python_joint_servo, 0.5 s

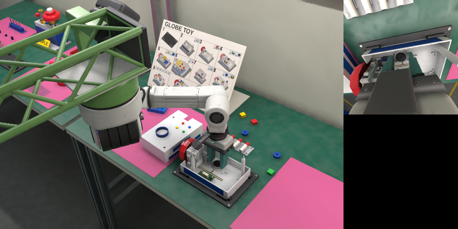R joints -69 63 101 112 -61 -91 -56, 688 35 37, -1 0 -100, 17 -99 0, 41. Torso joints 449. Base. Camera 25 -686 1068, 43 64 -64, 78 -62 -8
arm.servo_j([-1.202, 1.105, 1.762, 1.961, -1.073, -1.589, -0.969])
arm.gripper.move(0.041)
torso.move(0.449)
base.move(0.000, 0.000, 0.000)

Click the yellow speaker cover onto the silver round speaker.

arm.servo_j([-1.207, 1.225, 1.595, 2.066, -1.255, -1.715, -1.026])
arm.gripper.move(0.064)
torso.move(0.448)
